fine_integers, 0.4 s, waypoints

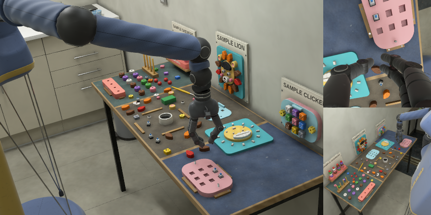R 391 -953 888, 0 0 -100, -77 64 0, 14, tips 0 -19 176, 15 18 178, -15 17 178. Base. Camera -620 -1880 1735, 59 67 -45, 71 -70 -11
39092,-95255,88772,13283,-28423,54,1407,0,-1890,17648,1517,1796,17826,-1517,1740,17835,0,0,0

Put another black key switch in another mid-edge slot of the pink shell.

45674,-84445,87976,19355,-24743,-20,1422,0,-1916,17657,1517,1782,17830,-1517,1764,17846,-4,3,3
